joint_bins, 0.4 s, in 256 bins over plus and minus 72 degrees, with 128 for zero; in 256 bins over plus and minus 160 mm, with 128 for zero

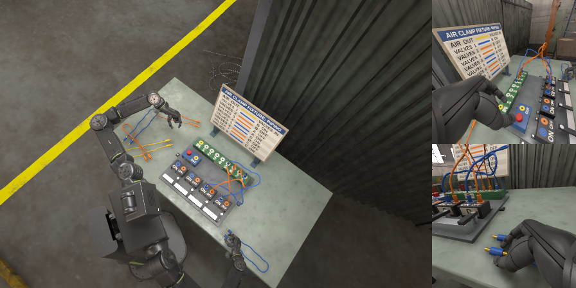R joints 40 64 -78 89 146 -32 -41, 432 -219 0, -30 65 -69, 91 42 0, 9, tips 13 24 104, 13 55 105, 5 36 62, -8 34 55, -18 33 50. L joints 109 106 -100 104 127 -70 -9, 373 419 282, -15 -55 -82, -97 25 0, 14, tips 12 -21 104, 13 -58 105, 5 -36 62, -9 -34 55, -18 -33 50. Torso joints 812. Base. Camera 150 -281 1652, 26 34 -90, 90 -42 10

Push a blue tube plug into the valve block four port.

128 128 128 128 128 128 128 0 128 131 128 129 124 128 128 128 128 128 128 128 128 128 128 128 128 128 128 128 128 128 43 128 128 128 128 128 128 128 128 128 128 128 128 128 128 128 128 128 128 128
